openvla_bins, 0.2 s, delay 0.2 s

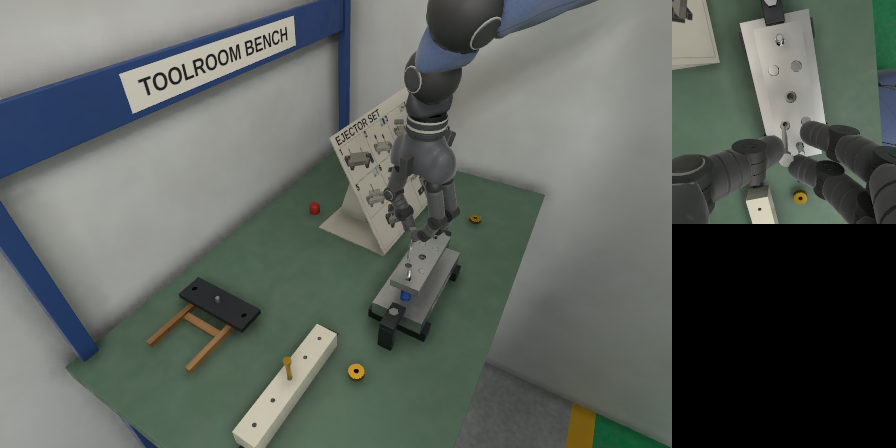R 140 1 714, 3 78 62, 69 43 -58, 7, tips 0 -11 175, 15 22 178, -15 14 176. Base. Camera 655, -1 -78 -63

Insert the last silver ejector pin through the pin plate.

128 129 128 128 128 128 0 128 128 128 128 128 128 128 128 128 128 128 128
